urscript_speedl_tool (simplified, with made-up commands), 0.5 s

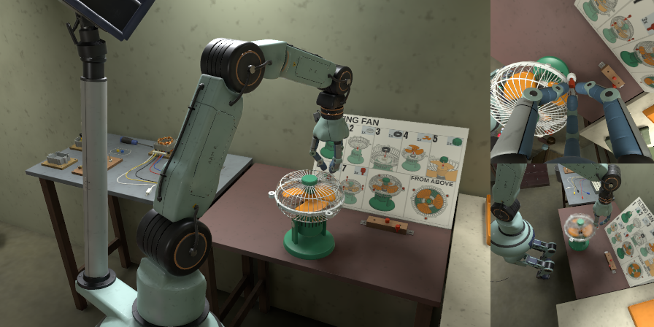R 208 588 1131, 0 100 0, 97 0 -23, 13, tips 0 -15 146, 13 7 147, -13 8 146. Base. Camera 797, -2 45 89, 100 5 0

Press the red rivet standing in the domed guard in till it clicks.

speedl(in_tool([0.000, 0.000, 0.000, 0.00, 0.00, 0.00]), a=5)
rq_move(255)
set_thumb([0.000, 0.015, 0.000])
set_index([-0.013, -0.008, 0.001])
set_middle([0.009, -0.005, 0.000])
set_base([0.000, 0.000, 0.000])
